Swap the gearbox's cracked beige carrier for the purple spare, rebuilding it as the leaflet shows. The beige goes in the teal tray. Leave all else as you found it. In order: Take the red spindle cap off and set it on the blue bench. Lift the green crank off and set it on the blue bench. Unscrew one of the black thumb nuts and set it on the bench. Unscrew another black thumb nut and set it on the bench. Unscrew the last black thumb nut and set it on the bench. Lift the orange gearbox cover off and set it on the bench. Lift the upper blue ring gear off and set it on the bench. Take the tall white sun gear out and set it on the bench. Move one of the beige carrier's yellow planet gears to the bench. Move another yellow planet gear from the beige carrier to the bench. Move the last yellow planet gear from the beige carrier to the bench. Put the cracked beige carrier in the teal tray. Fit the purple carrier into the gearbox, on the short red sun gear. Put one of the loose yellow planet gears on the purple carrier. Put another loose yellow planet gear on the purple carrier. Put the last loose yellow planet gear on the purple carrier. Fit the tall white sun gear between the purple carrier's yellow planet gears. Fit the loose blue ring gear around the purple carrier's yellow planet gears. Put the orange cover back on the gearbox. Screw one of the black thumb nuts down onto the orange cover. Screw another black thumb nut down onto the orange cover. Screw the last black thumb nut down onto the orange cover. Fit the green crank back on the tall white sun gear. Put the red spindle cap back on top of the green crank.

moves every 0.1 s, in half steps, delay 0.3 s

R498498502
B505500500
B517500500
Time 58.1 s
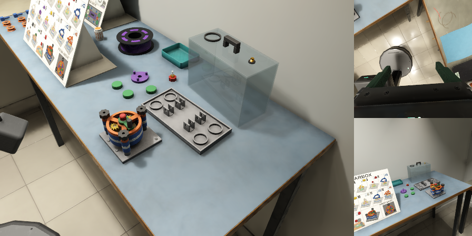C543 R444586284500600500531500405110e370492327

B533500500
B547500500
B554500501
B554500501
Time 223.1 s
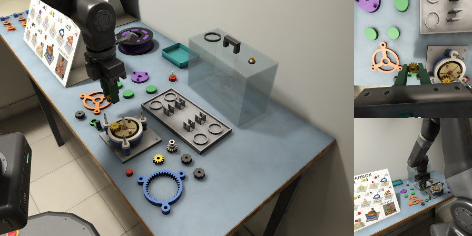C543 R455631401500600500569500427025e407497376

R498518498
R498508498
R498502498
hold
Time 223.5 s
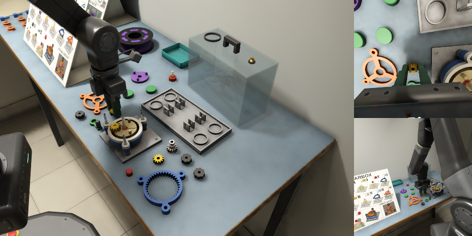C543 R455642401500600500563500422025e415502383

hold
R498500498500500500510
hold
hold
hold
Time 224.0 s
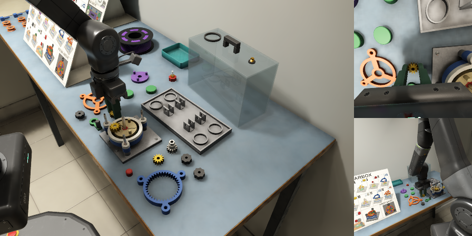C543 R455643401500600500563500422025e415503384

R500498500
hold
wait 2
R498488498
R498472498500502500500
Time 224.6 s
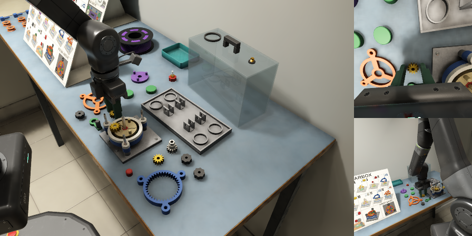C543 R455643401500600500563500422035e415503384

R500450498500510500500
R500430498500520500500
R501416492500526500500
R502414482500530500500
R507432461500532500500
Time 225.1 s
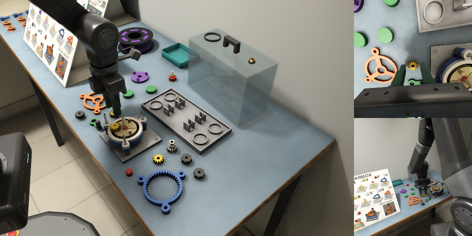C543 R455638401500600500561500420035e412500380

R514454439500534500500
R520478422500532500500
R521494414500528500500
R518500422500524500500
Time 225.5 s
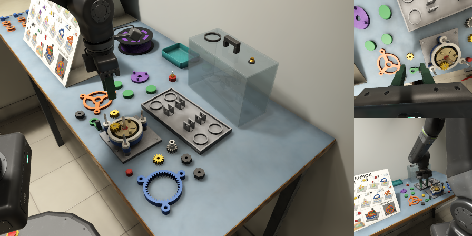C543 R456621397500600500542500409035e401493368

R514502439498518500500
R508508465498512500500
R502514484498508500500
R501510494
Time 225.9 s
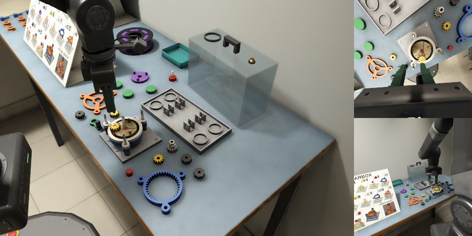C543 R460618380500600501522501402035e400492360

hold
hold
hold
R498514500
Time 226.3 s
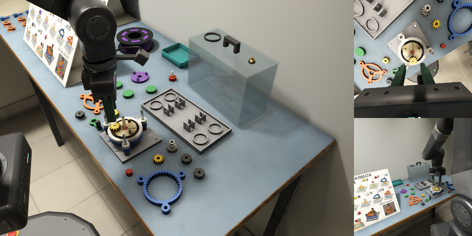C543 R461620375500600500515500401035e402492360

R498528500500498500500
R500540500500496500500
R500544500
R500538498
R498526498
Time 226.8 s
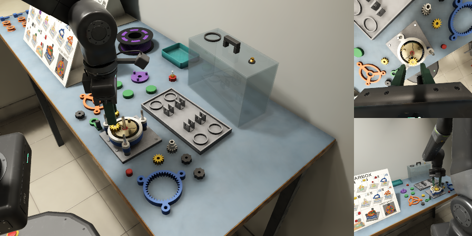C543 R461623375500600500516500401035e404493361

R498514500
hold
hold
R500498498502498500465
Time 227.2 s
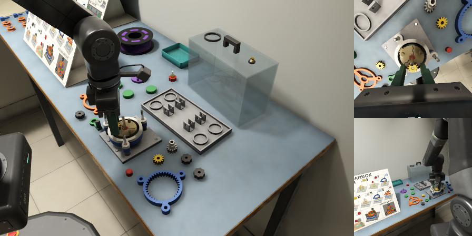C543 R461631375500600500517500401035e411495365

hold
R498498500500500500500
hold
R498500500
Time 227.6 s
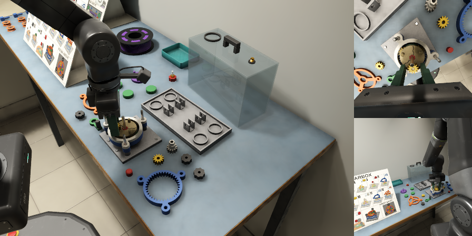C543 R461632375500600500518500402035e411496365

hold
hold
hold
R500490500
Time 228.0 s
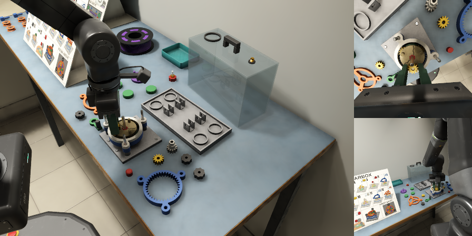C543 R461631375500600500518500402025e411496365

R500478500
R498462500
R498454498
R498458498
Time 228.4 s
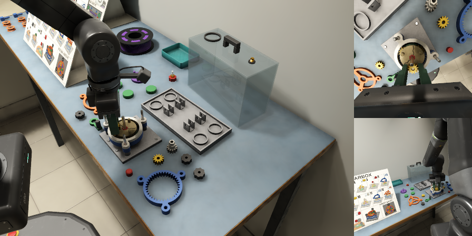C543 R461631375500600500518500402025e411495365

R498468500
R500482500
hold
hold
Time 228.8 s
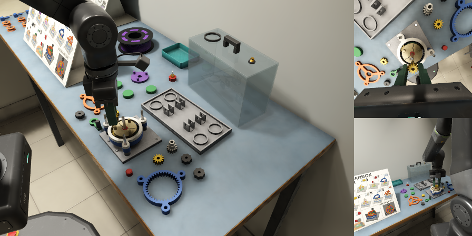C543 R461622375500600500518500402025e404493361

R498500500
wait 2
R500490504500496500500
R500482514500490500500
R503486539500484498500
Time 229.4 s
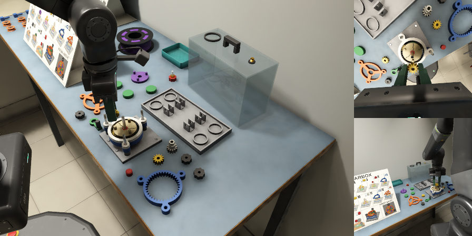C543 R461620375500600500518500402025e402492360

R508494567500478500500
R510502596500470500500
R512512610502464500500
R509534602502462500500
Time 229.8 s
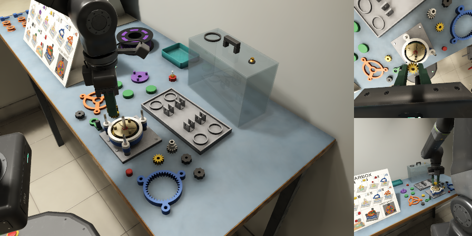C543 R462618379500600500524500403025e401492361

R508558582502466500500
R506578551502472500500
R503586525500478500500
R499572508500486498500
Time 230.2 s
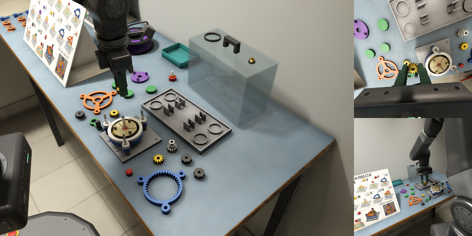C543 R464621400500600500547500412025e407496372

R498552500502492498500
R498534498502496500500
R500522498
R500510498
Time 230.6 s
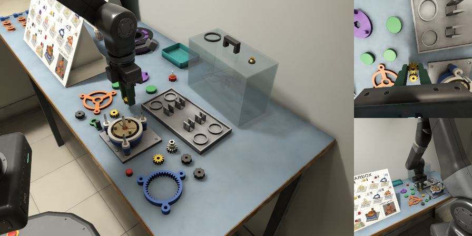C543 R465638408500600499561500421025e417503384

hold
hold
R498500498500500500510
hold
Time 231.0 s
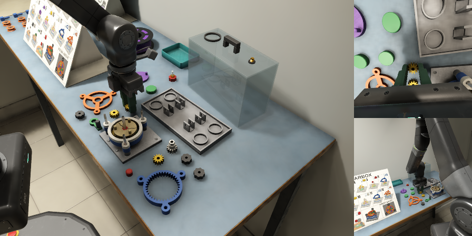C543 R465643408499600500563500422025e420506387

hold
hold
hold
hold
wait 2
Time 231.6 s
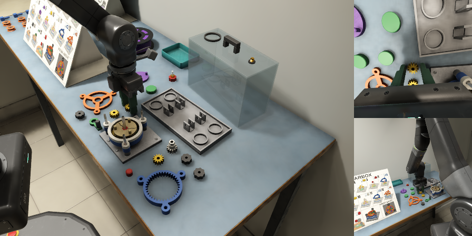C543 R465643408499600500563500422035e421506387

R498486500
R498468500500498498500
R498442498500490498500
R499422494500482500522
R500410482500474500500
R500414466500468500500
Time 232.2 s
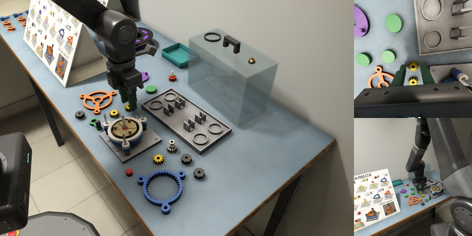C543 R465639408500600500564500423035e419504386

R500436436500466500500
R501462409500468502500
R503484396500470502500
R503496396498472500500
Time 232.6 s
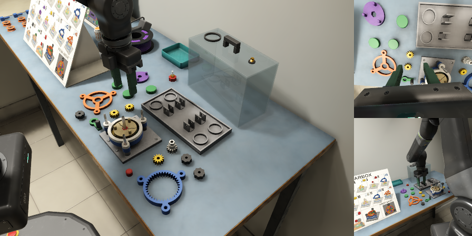C543 R465621403500600500578500438057e408497374

R501500409498476498500
R501502430498482500500
R501508458498488500500
R500514480500492500500
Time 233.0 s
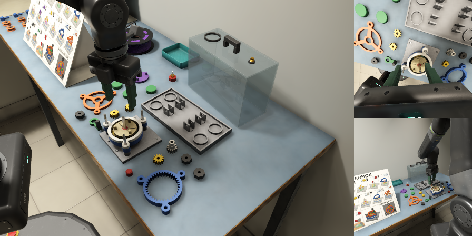C543 R466618381500600500590500456057e404493363

R499510492
hold
hold
hold
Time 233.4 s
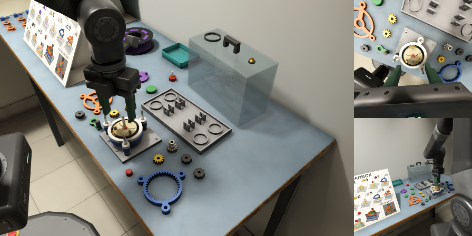C543 R466620373500600501593501464057e404493360

hold
R500514500
R500530500
R500542500
R498544500500498500500
R498538500
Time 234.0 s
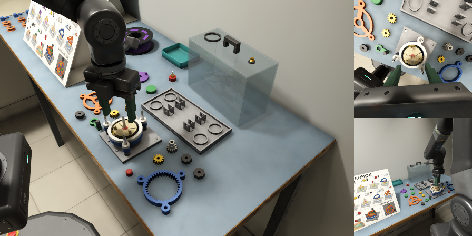C543 R466621373500600500593500464057e406493361

R500526500
R498512500
hold
hold
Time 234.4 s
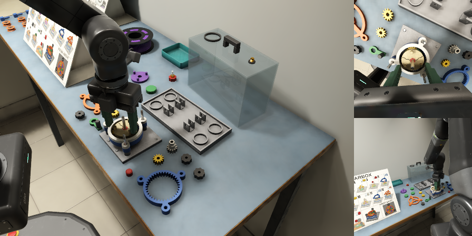C543 R466630373500600500594500465057e413496364

R500500500500500500460
R500500500500500500460
R498500500500500500460
R498498500500500500460
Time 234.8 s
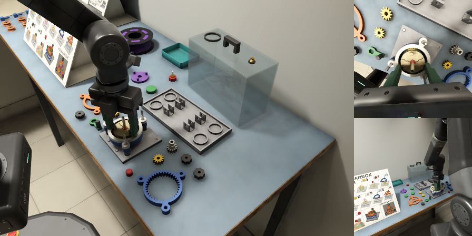C543 R466632373500600500594500465057e414497365

R498498500500500500490
R500498498500500500490
R498500498500500500490
hold
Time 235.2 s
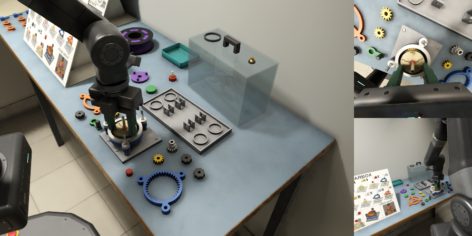C543 R466632373500600500594501465048e414497365

hold
R500498500
hold
hold
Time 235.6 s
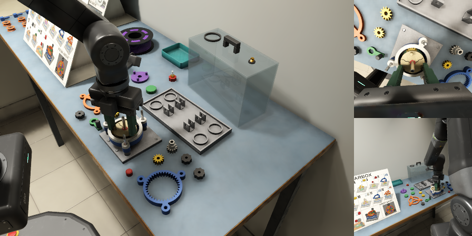C543 R466632373499600500594501465048e414497365

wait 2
R498488500
R498474500
R498454500
R498442500
R500446500
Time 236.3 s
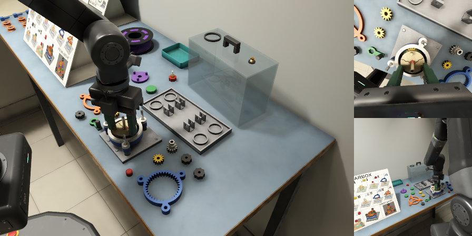C543 R466631373499600500594501465048e414496365

R498464500
R500482500
hold
hold
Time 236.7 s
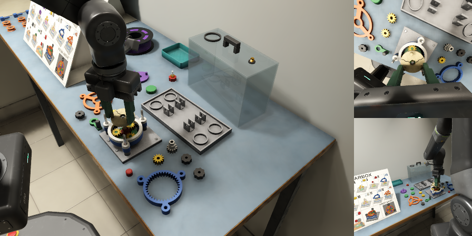C543 R466620373500600500594500465048e405493361

hold
hold
R501496506
R504492517
